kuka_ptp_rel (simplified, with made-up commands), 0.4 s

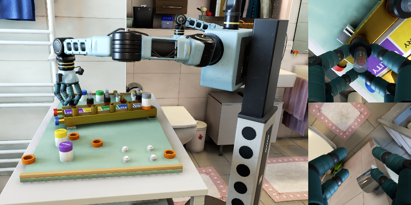R joints 95 63 -80 99 -85 104 127, 473 -308 188, 0 0 -100, -1 100 0, 34, tips 18 -25 131, 19 25 131, -19 25 131, -19 -24 131. L joints 102 66 -108 73 -84 84 -167, 511 475 84, 0 1 -100, -99 -13 0, 19, tips 21 19 130, 19 -17 130, -19 -6 126, -19 3 125. Torso joints 664. Base. Camera -353 1134 432, 54 -79 -31, -82 -57 4

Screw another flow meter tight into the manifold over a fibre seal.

R: GRIP(33.4)
L: PTP_REL {A1 0.03, A2 0.02, A3 0.03, A4 0.01, A5 0.00, A6 0.06, A7 -0.02}
L: GRIP(26.5)
L: SET_thumb({thumb_x 1.9, thumb_y 34.9, thumb_z 16.6})
L: SET_index({index_x 0.0, index_y -46.7, index_z 31.3})
L: SET_middle({middle_x 0.0, middle_y -33.5, middle_z 22.7})
L: SET_ring({ring_x 0.0, ring_y 32.2, ring_z 22.7})
